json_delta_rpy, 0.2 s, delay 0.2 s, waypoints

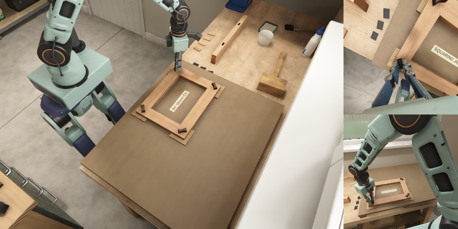R 340 346 90, 0 0 -100, 71 -71 0, 13. Base. Camera 754 -329 864, -31 46 -83, 83 55 0

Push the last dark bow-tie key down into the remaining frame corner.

{"arm": {"position": {"x": -0.8, "y": -0.6, "z": -5.7}, "rotation": {"roll": 0.0, "pitch": 0.2, "yaw": 0.2}, "grip": 0.18}, "base": {"forward": 0.0, "left": -0.2, "turn_left": 0.0}}
